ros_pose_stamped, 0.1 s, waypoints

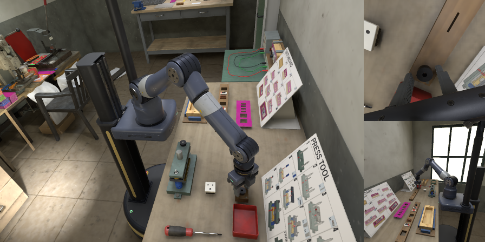R 521 -345 886, 0 0 -100, 71 70 0, 43. Base. Camera 481 -894 1680, -22 75 -62, 98 18 -12
pose: {position: {x: 0.5209, y: -0.3451, z: 0.8860}, orientation: {x: -0.387, y: -0.922, z: -0.001, w: 0.001}}
gripper: {position: 0.0432}
base: {forward: 0.0000, left: 0.0000, turn_left: 0.000}

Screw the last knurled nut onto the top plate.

pose: {position: {x: 0.5206, y: -0.3446, z: 0.8801}, orientation: {x: -0.394, y: -0.919, z: 0.002, w: 0.001}}
